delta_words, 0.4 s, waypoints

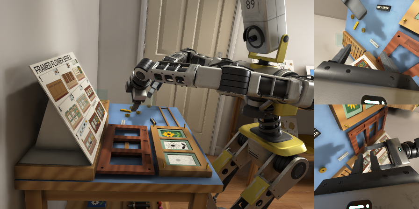R -5 245 983, -36 58 -73, 22 -71 -67, 20. L -75 263 928, -22 71 67, 22 71 -67, 84. Base. Camera 403, 3 28 96, 99 -10 0

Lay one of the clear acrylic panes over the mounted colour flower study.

R right 4 up 10 away 15 tipaway 0 open 1 L right 5 down 10 near 10 tipaway 0 close 6 B500500500
